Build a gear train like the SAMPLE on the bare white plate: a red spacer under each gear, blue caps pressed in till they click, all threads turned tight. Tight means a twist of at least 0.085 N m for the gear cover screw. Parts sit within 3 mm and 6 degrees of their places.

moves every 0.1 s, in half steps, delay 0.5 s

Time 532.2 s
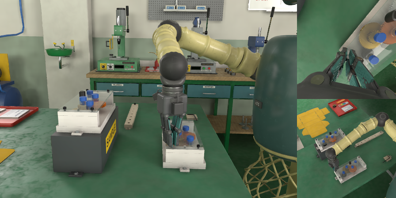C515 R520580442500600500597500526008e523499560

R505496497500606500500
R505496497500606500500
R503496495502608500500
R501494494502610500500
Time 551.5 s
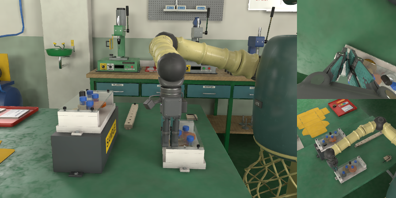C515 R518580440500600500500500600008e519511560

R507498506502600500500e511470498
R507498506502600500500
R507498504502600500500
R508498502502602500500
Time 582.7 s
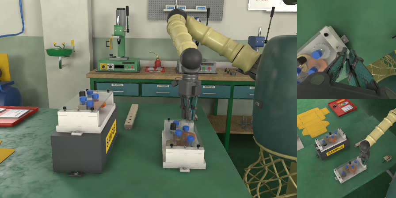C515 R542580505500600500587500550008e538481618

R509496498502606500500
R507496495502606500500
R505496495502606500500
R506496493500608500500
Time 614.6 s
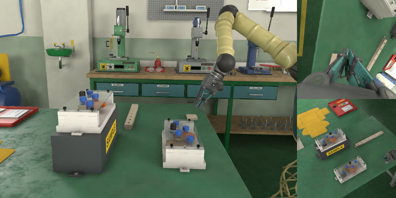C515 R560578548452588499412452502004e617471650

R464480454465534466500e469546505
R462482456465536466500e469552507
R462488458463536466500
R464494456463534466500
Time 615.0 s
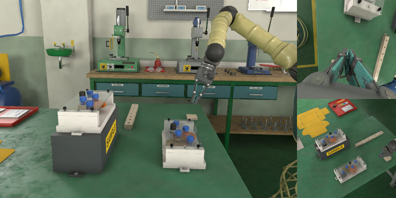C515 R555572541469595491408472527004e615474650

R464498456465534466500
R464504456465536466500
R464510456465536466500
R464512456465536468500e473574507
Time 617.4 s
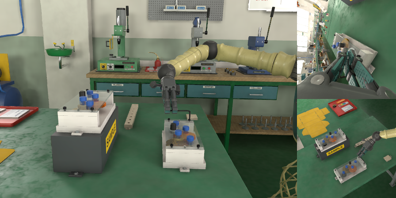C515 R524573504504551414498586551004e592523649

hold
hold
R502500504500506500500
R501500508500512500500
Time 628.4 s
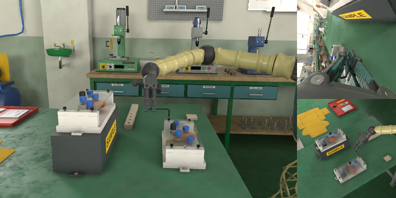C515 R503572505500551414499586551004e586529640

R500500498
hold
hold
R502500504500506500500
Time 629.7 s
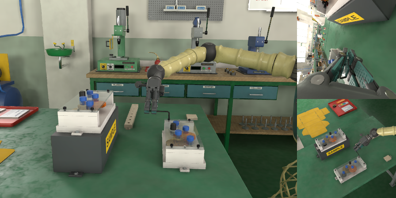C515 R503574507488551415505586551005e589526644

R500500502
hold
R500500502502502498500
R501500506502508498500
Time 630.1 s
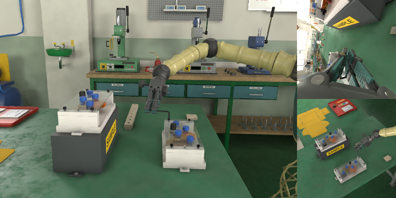C515 R504574509479551417510586550004e591520647

R503500508500512500500
R505498511500514500500
R505500513502516500500
R505498511502516498500
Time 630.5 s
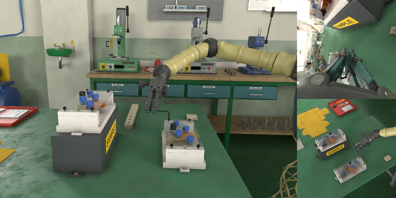C515 R504574509479551417511586550004e592520647

R505498511502514498500
R507500511500514498500
R507498513500514498500
R505498509502508498500
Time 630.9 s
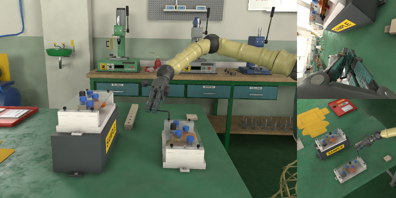C515 R504574511470550419515586548005e594514648

R502498504502502498500
hold
hold
R498500496500494500500
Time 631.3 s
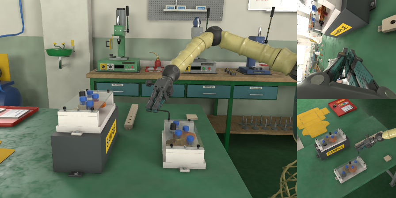C515 R506574513461550423521586546005e596502646

R497498492500488500500e490554519
R497490494500490500500e492544515
R498484498500494500500e499516508
R500484498
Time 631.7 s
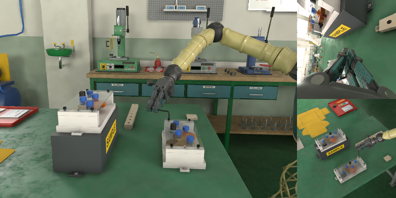C515 R506574513459551424522586546005e597497644

hold
hold
hold
R499486488498502500500
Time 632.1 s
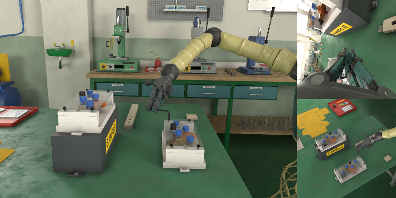C515 R505573512464552422519586548005e596504646

R499474470498504500500
R502476444500508500500
R502484420502512500500
R502488406502514500500
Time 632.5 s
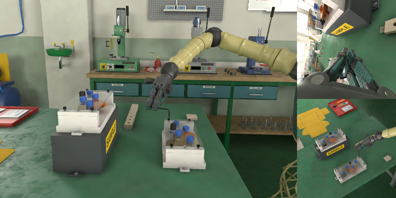C515 R505572512465552422519586548004e596504647

R502490402500514502500
R504494404500514502500
R504498404500514500500
R502504402500514500500
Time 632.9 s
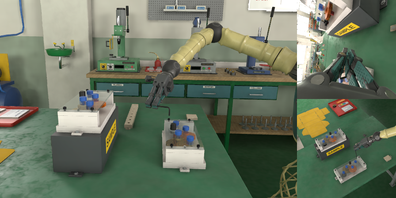C515 R505568503462551423521586546005e594497640

R502510402502514502500
R501512406502514502500
R503512412500514500500
R503512430500510500500e517480387
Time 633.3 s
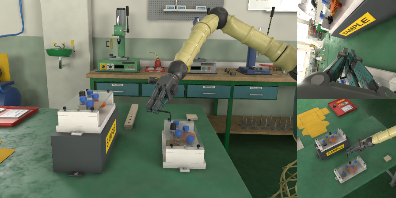C515 R506566482454551427525586544005e591479613

R503512452500506502500e514490419
R500506476500504502500
R501500492
hold
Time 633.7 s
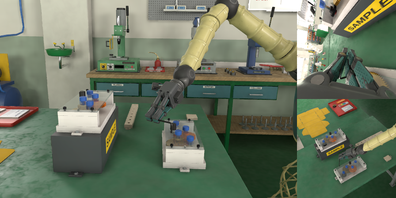C515 R506569459446551433530586541005e593466574

hold
hold
hold
R502506502500502500500
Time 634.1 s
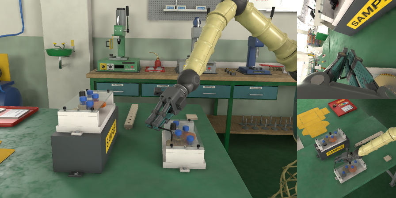C515 R506571453444551435531586540005e595465563

R504512504500506500500
R504512504
R502510502
R500508502500502500500
R500508500
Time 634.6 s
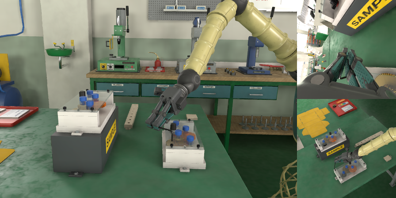C515 R506571453444551435531586540005e596465562

hold
hold
hold
hold
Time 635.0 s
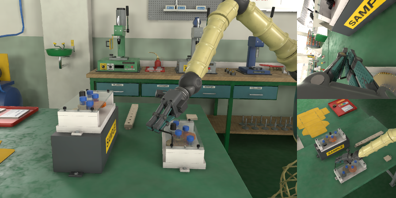C515 R507574453442551436532586539005e596464560

Re493506511
Re485514527
Re480518534
Re480522536
Re480522536
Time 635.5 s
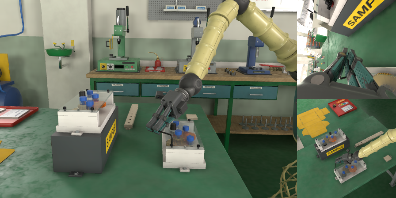C515 R507574453442551437532586539005e596465559

R500500498498498500500e480524534
Re482524534
Re482524534
R504500500500506500500e492510515
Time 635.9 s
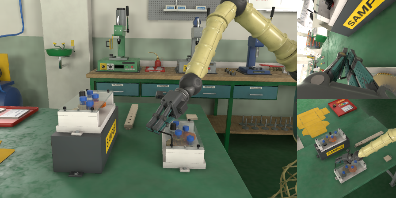C515 R507574453441551437532586539005e594467563

R508498505500512500500e507488491
R512498505500514500500e517476474
R512498505500514500500e522474466
R512500505498514498500e522476466
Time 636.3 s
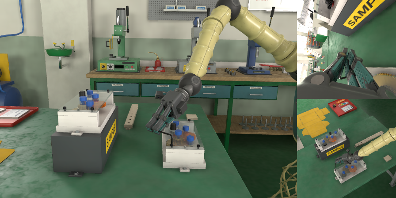C515 R507574453442551436532586539005e591471569

R512500505498514498500e522476466
R512498505500514498500e522476464
R512498503500514498500
R510498503500510498500
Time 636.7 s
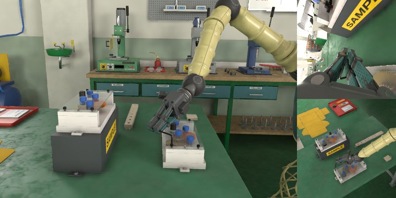C515 R508574454437550441534586537004e591470568

hold
hold
R506498503498506500500
R512498503498512500500
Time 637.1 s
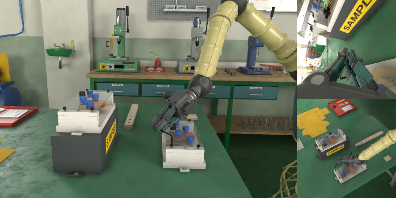C515 R510575456430550449538587532005e596465561

R514498503500514498500
R514498503500514498500
R514498503498514500500
R514498503498514500500
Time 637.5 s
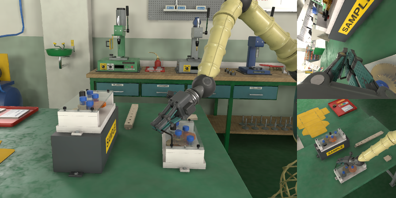C515 R510575456428550452540586531005e598463557

R514498503498514498500e519488470
R514498501500514498500e514492479
R510498501e505498494
R506498501498502500500e502498502
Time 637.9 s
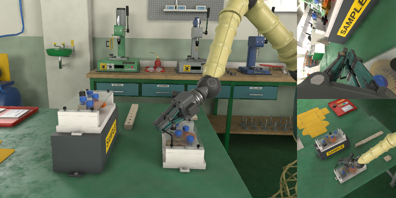C515 R512575457423550460543586527005e603459550

hold
hold
R498498498500494498500
R492498497500488500500
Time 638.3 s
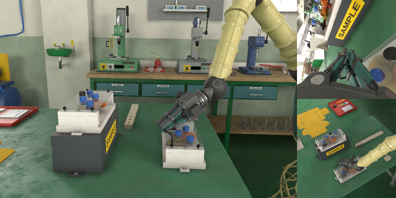C515 R514575458419550470546586522005e607457543

R494490497500488500500
R496484498
R500486500
hold
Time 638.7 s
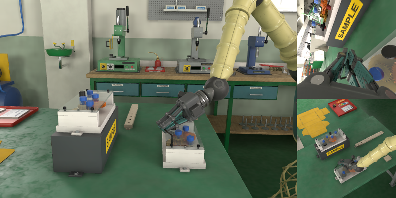C515 R514575458419550470546586521005e606458543

R498500500
hold
R502496498500498500500
R503486494500494500500
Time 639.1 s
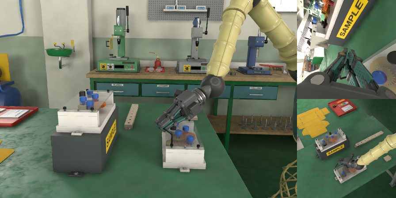C515 R513573458421551465545586524005e605457547

R503476490498484500500
R506476481498466500500
R509482475500448500500
R509488471500440498500
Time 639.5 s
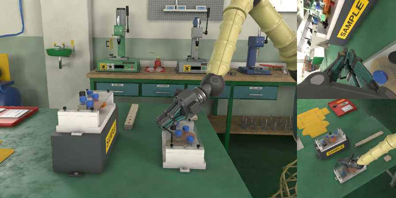C515 R513572457421551465545586524005e606457547

R511490467498436498500
R511494467498436500500
R511500469498436500500
R511508469498436500500
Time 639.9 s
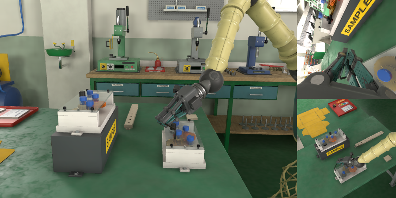C515 R514568455427551455541586530005e603457555

R511512469498436498500
R511516471498438498500
R511520475498442500500
R510518479496454500500
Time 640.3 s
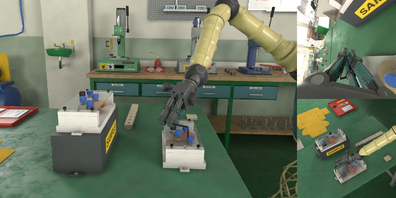C515 R517566446459552425521586547005e586478583

R508514485498470498500
R505508492500486500500
R502502496500496500500
hold
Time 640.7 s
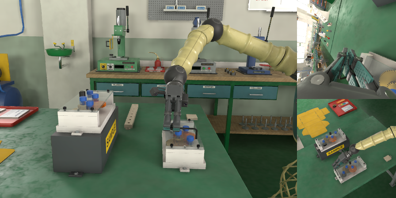C515 R520568440494552415501585552005e578498588

hold
R500502496500496500500
R501502492500490500500
R501506490500486502500
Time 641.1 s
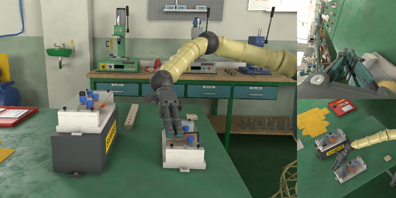C515 R521571437515551415489586550005e573511585

R503508490500486502500
R503508490498490500500
R503506494
R500506498500498500500
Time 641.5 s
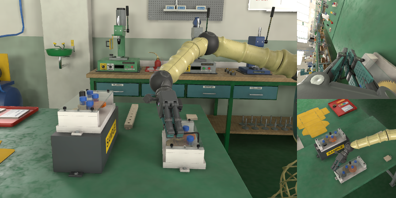C515 R521571436516551415488586550005e573511584

R500506500
R500506500
hold
hold
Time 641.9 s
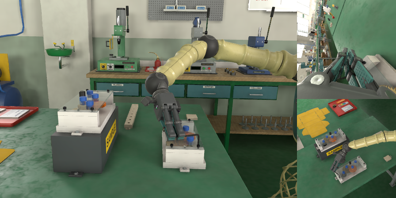C515 R522573434524551417483586548005e572516580

hold
R500500504500508500500
R499500510500514500500
R499498512500516502500
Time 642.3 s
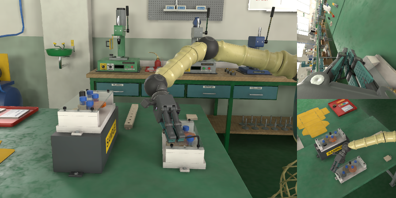C515 R522574434525551417483586548005e572517579

R499498510500514502500
R497500510500514500500
R497500510500514498500
R497500510502514500500
